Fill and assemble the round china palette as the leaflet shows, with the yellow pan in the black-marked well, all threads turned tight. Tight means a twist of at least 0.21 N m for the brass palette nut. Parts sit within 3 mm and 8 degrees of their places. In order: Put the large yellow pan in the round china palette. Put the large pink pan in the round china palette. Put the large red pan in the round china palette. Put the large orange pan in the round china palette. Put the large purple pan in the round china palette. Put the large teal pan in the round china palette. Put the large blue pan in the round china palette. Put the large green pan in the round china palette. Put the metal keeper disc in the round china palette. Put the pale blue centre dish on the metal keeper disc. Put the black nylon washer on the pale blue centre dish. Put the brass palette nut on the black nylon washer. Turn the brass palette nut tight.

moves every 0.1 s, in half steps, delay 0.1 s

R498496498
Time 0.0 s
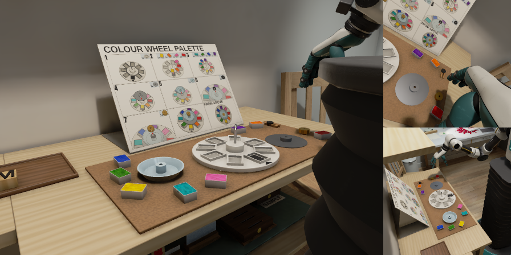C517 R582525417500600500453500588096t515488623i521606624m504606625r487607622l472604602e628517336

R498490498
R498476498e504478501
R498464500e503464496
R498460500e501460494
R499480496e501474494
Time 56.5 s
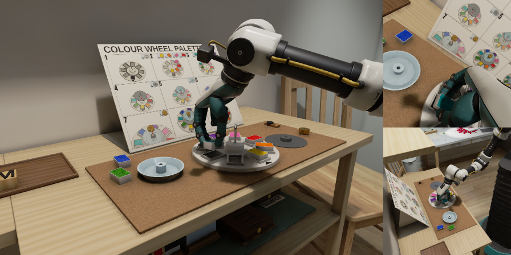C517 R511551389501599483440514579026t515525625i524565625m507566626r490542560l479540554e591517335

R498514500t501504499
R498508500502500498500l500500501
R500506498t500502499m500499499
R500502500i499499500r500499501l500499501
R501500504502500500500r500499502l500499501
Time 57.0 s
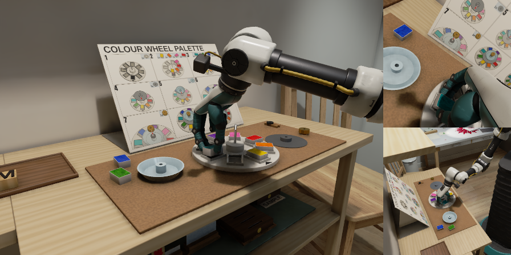C517 R510554389503599485441514580026t515525624i524565626m507566625r490541561l479540556e589518333

R502498502506500501500t500507499i499497499m499497500r500500501
R500500498514500501500t501511498i500495498m499495499r500501498l501501499
R500504492520500500500t500513497i500495498r500500497l501501498
R501506488524500501500t500511498i500496499r500500497l501501498
R501504488520500500500t500510498m500497499r500501497l500501498
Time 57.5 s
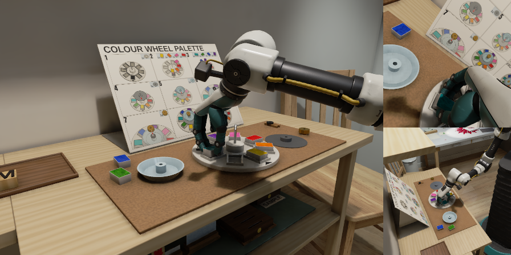C517 R511556389502600498441503581024t515526624i524565625m506565625r490541560l479540555e589520326

Rt500509498r500501497l500500498
Rt500507498i499496499l500500498
Rt500506499i499497500m500497499r500501499l500501499
Rt500505499m500498499
R498498498r500500501l500500501
Rt500504499i500498499
Rt500501500i500499500m500499500
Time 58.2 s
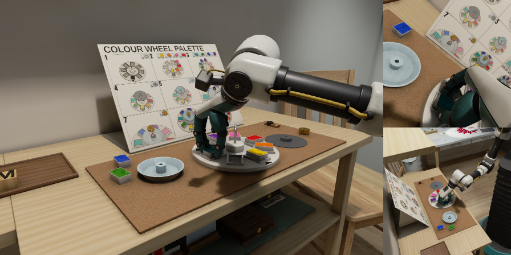C517 R511556389502600502441500581025t515526624i523565626m506565625r490542558l478541552e589521324

Rt500499500i500501500m500501500r500500499l500500499
Rt500497500i500504500m500503500
Rt500495500i500506500m500505500
Rt500490500i500512500m500511500r500499503l500500502
Rt500493500r500497504l501498503
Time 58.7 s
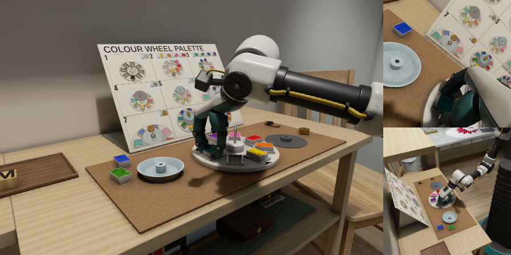C517 R510556389502600502441500581032t515522624i523569626m506568625r490542557l478541552e589521324

Rr500499506l501498505
hold
Rr500501503l500500503
Rr500500502
R500498498r500500502l500500502
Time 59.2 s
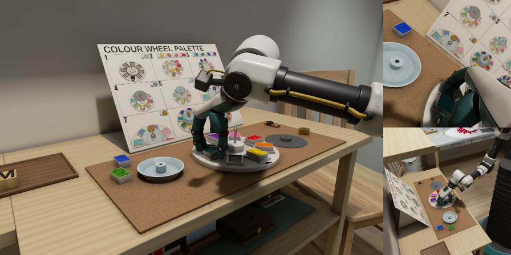C517 R510556389502600502441500581048t515515624i523578626m506578625r490540565l478539558e589521324

R501496496
R500484498
R496470499
R482462500
R464464496500502500500
R436474493
